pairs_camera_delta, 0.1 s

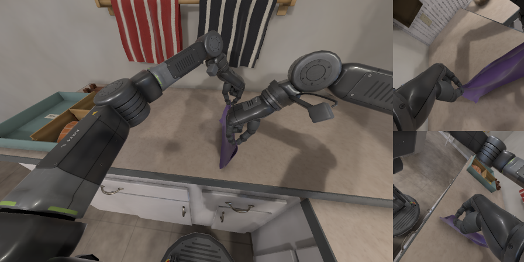R 117 29 387, 1 72 69, -99 -7 8, 0, tips 16 40 123, 18 54 124, 7 45 63, -10 43 56, -22 41 51. L 140 -119 542, 1 65 76, -99 -8 8, 0, tips 15 -41 124, 16 -56 125, 7 -45 63, -10 -43 56, -22 -42 51. Base. Head 8 42. Camera 429, -1 -72 -69

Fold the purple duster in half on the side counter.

R: position x=-3 y=-11 z=-15 rotation rx=-0.2 ry=+0.6 rz=+0.6 thumb thumb_x=+1 thumb_y=+16 thumb_z=-6 index index_x=+2 index_y=-15 index_z=-6 middle middle_x=+0 middle_y=+0 middle_z=+1 ring ring_x=+0 ring_y=+0 ring_z=+0 little little_x=+0 little_y=+0 little_z=+0 | L: position x=+1 y=-11 z=-15 rotation rx=+0.0 ry=+0.7 rz=+0.7 thumb thumb_x=+1 thumb_y=-7 thumb_z=-2 index index_x=+1 index_y=+7 index_z=-2 middle middle_x=+0 middle_y=+1 middle_z=+1 ring ring_x=-1 ring_y=+0 ring_z=+0 little little_x=+1 little_y=+1 little_z=+0 | base forward=+0 left=+0 turn_left=+0.0
